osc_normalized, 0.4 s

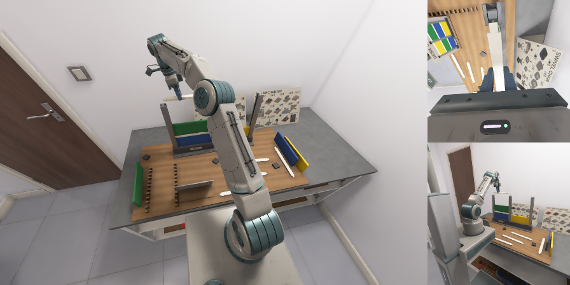R 671 175 461, 0 -18 -98, 100 -1 0, 19. Base. Head -11 49. Camera 0 135 855, 64 -13 -76, -20 -98 0

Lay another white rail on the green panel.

[-0.002, 0.004, -0.044, -0.002, 0.000, 0.008, 1.00, 0.000, 0.000, 0.000, 0.000, 0.000]
